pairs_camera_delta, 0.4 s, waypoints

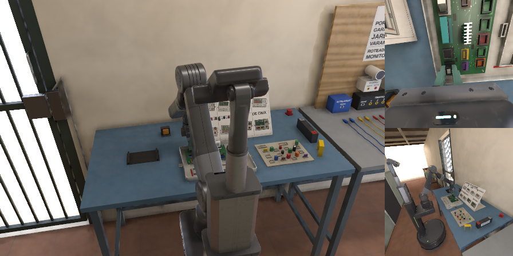R -10 97 1560, 3 85 52, 17 51 -84, 15. Base. Camera 1771, -3 -85 -53

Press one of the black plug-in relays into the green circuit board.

position x=+1 y=+7 z=+5 rotation rx=+0.0 ry=+0.7 rz=+0.2 grip=-15 | base forward=+0 left=+0 turn_left=+0.0
